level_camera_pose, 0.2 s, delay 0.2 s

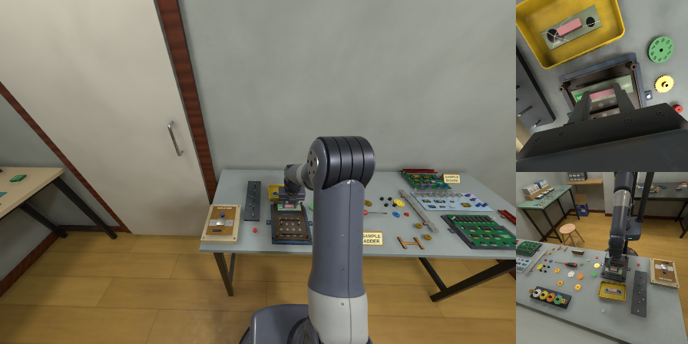R 150 647 525, 4 99 11, 100 -4 -3, 43. Base. Camera 1504, 0 64 77, 100 0 0
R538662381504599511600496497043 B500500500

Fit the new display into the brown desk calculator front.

R538662381504599511600496497036
